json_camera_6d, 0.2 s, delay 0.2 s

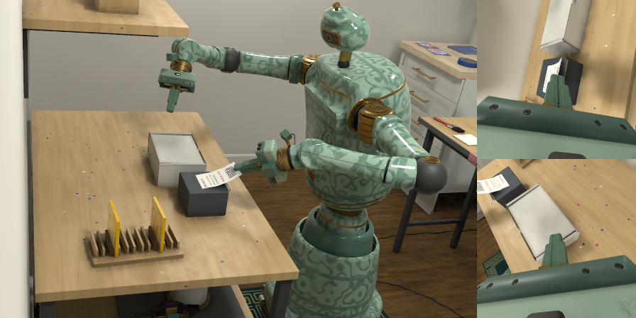R -210 -158 1846, -20 92 -33, -98 -18 8, 0. L 2 26 1617, -90 19 38, 38 75 53, 0. Base. Camera 828, 13 -89 -43
{"right": {"position": [-0.210, -0.158, 1.846], "rotation": [-0.009, -0.341, -0.940, -0.981, -0.181, 0.075], "gripper": 0.000}, "left": {"position": [0.002, 0.026, 1.617], "rotation": [0.187, -0.630, 0.754, 0.383, 0.753, 0.534], "gripper": 0.000}, "base": [0.000, 0.000, 0.000]}

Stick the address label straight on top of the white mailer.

{"right": {"position": [-0.211, -0.157, 1.846], "rotation": [-0.010, -0.341, -0.940, -0.981, -0.180, 0.076], "gripper": 0.000}, "left": {"position": [0.013, -0.032, 1.591], "rotation": [0.150, -0.688, 0.710, 0.512, 0.669, 0.539], "gripper": 0.000}, "base": [0.000, 0.000, 0.000]}
